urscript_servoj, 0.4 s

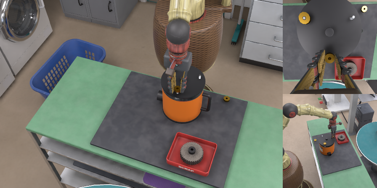R joints 4 10 27 88 0 55 -168, 606 -34 1091, 0 1 -100, 27 96 1, 25. Torso joints 266. Base. Camera 1472 -16 2124, -62 -12 -78, -10 99 -7
servoj([0.0641, 0.1789, 0.4628, 1.5301, 0.0083, 0.9633, -2.9386])
rq_move(207)
set_torso([0.266])
set_base([0.000, 0.000, 0.0000])

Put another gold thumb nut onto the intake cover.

servoj([0.0628, 0.1851, 0.4709, 1.5333, 0.0083, 0.9452, -2.9374])
rq_move(225)
